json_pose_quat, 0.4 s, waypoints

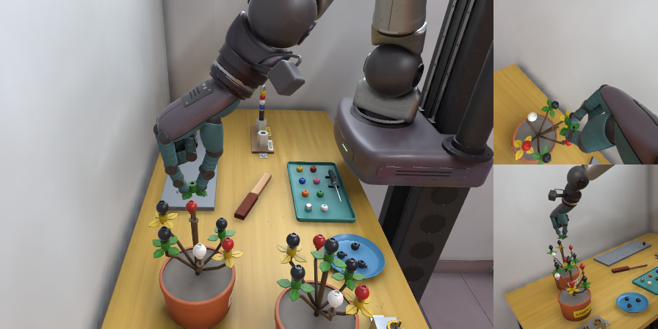R 445 379 231, 0 0 -100, 97 26 0, 1, tips 14 35 125, 16 57 126, 6 45 63, -10 43 56, -22 41 51. Camera 382 782 522, -2 -84 -54, -100 0 3
{"arm": {"position": [0.445, 0.379, 0.231], "rotation": [0.001, 0.609, 0.793, -0.001], "gripper": 0.001, "thumb": [0.014, 0.035, 0.125], "index": [0.016, 0.057, 0.126], "middle": [0.006, 0.045, 0.063], "ring": [-0.010, 0.043, 0.056], "little": [-0.022, 0.041, 0.051]}}

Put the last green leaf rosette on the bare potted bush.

{"arm": {"position": [0.443, 0.391, 0.214], "rotation": [0.000, 0.609, 0.793, 0.000], "gripper": 0.000, "thumb": [0.017, 0.052, 0.119], "index": [0.019, 0.040, 0.120], "ring": [-0.011, 0.044, 0.055], "little": [-0.021, 0.041, 0.051]}}
